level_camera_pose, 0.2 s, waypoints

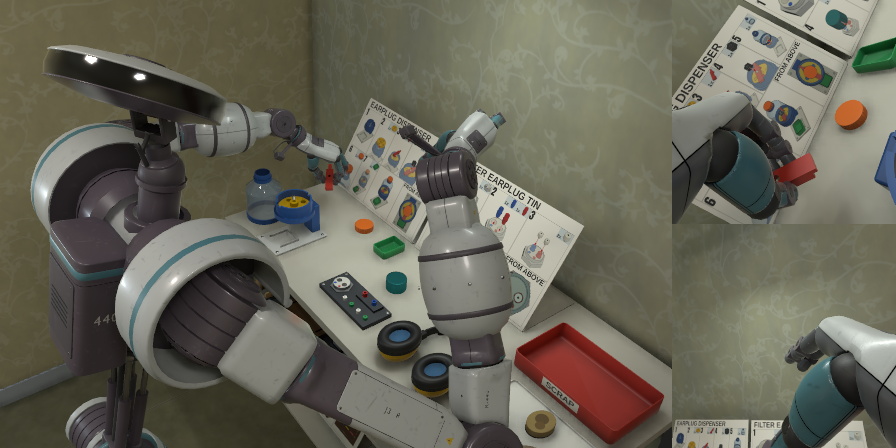R 229 632 1180, -13 55 83, 80 -43 41, 119, tips 21 -14 152, 30 130 154, 6 130 155. L -25 1076 1765, 13 96 25, -99 13 2, 16, tips 21 -40 153, 34 -76 155, 9 -77 154. Camera 1193, 0 58 82, 100 0 0
R557658545487555583580457541119t500500500i500500500m500500500 L494769691513596525401513502016t500500500i500500500m500500500

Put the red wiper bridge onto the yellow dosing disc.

L490763687517593531402512517001t504469488i497516494m499513494
